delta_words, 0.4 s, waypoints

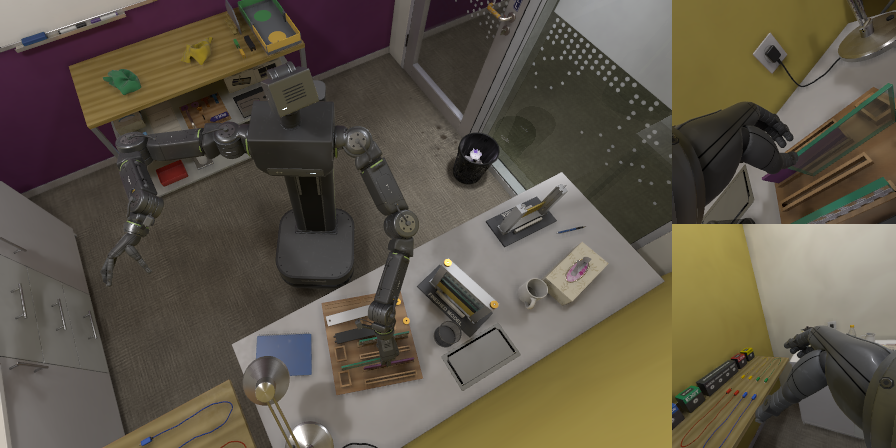R -581 995 326, 25 53 -81, -86 -26 -44, 81, tips 13 -10 103, 18 89 104, 3 90 105, -11 90 102, -24 88 86. L 133 1399 169, 2 100 -7, -22 7 97, 14, tips 13 -26 104, 20 -53 105, 5 -53 105, -9 -34 56, -18 -33 50. Base. Camera 2291, -2 90 43, 100 2 0

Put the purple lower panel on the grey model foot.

R right 0 L right 9 up 1 away 69 tipaway 4 cw 2 tipleft 1 close 1t500500500i500500500m500500500r500500501l500501500 B500500500
